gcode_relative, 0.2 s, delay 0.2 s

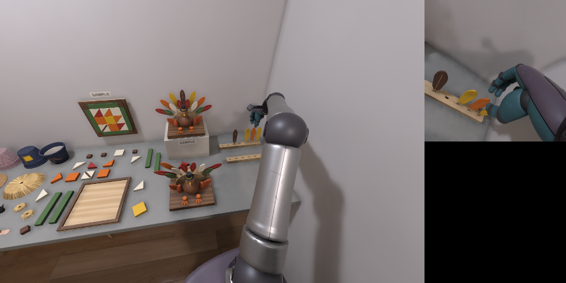R 662 -365 171, 6 -2 -100, 98 -18 6, 19, tips 15 30 124, 23 64 125, 6 64 125, -10 40 66, -21 39 59. Base. Head -20 40. Camera 23 123 681, 72 -26 -64, -34 -94 0

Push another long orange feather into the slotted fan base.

G91 G1 X0.4 Y0.5 Z-0.7 A0.0 B0.0 C0.0 S19.5
